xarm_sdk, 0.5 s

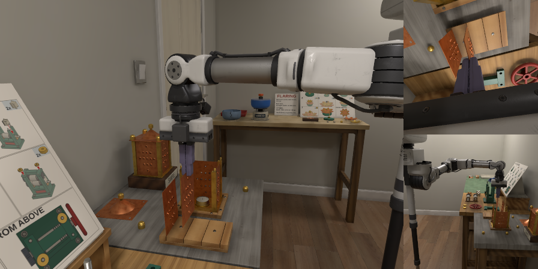R 734 241 970, 0 0 -100, -100 4 0, 0. Base. Camera 557 794 1188, 24 -94 -23, -97 -24 -2
arm.set_servo_cartesian([733.5, 241.1, 969.6, -180.0, 0.0, -92.5])
arm.set_gripper_position(3)
base.move(0.0, 0.0, 0.0)

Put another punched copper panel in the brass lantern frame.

arm.set_servo_cartesian([735.1, 213.7, 1062.2, -179.8, 0.0, -142.2])
